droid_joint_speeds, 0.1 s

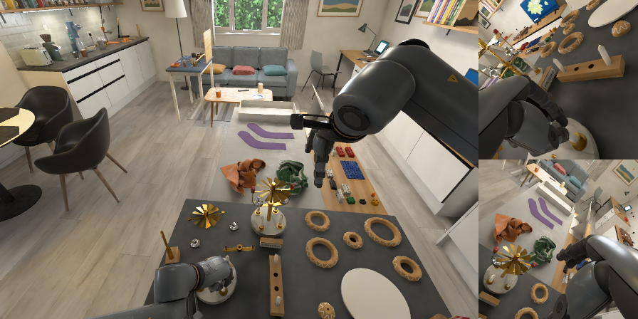R joints 66 57 -36 110 -121 96 -126, 535 -91 485, 0 0 -100, 100 0 0, 96, tips 17 -13 122, 29 106 123, 6 107 125, -18 107 121. L joints 4 57 -59 118 4 -32 38, 400 116 87, 8 -5 -100, -76 64 -9, 0, tips 18 -41 123, 24 -57 124, 6 -58 125, -14 -43 56. Torso joints 844. Base. Camera 131 15 791, 78 14 -61, 17 -98 0

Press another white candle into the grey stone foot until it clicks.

[-0.01, 0.03, 0.03, 0.09, 0.02, 0.03, 0.05, 0.00, 0.000, 0.000, 0.000, 0.000, 0.000, 0.000, 0.000, 0.000, 0.000, 0.000, 0.000, 0.000, -0.09, 0.06, 0.04, 0.13, -0.07, -0.04, 0.03, 1.00, 0.000, 0.000, 0.000, 0.000, 0.000, 0.000, 0.000, 0.000, 0.000, 0.000, 0.000, 0.000, 0.002, 0.000, 0.000, 0.00]
